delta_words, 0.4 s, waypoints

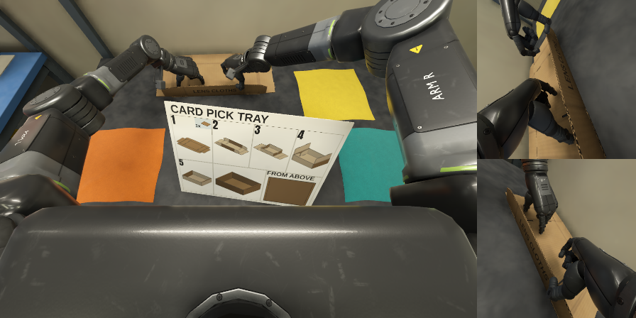R -24 515 548, -8 99 9, -64 -12 76, 29, tips 15 16 107, 16 77 107, 6 43 74, -10 41 66, -21 39 60. L -199 555 587, -7 95 31, -98 0 -22, 65, tips 17 11 123, 18 -93 126, 6 -44 75, -10 -40 66, -22 -39 60. Base. Head 0 66. Camera 573, 0 92 39, 100 0 0

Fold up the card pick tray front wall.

R right 1 away 1 tipaway 0 close 1t498499499i500500500m500500499r500500500l500500500 L left 5 down 10 away 9 cw 1 tipleft 1 close 1t499500500i499500500m500500500r500499500l500500500 B500500500
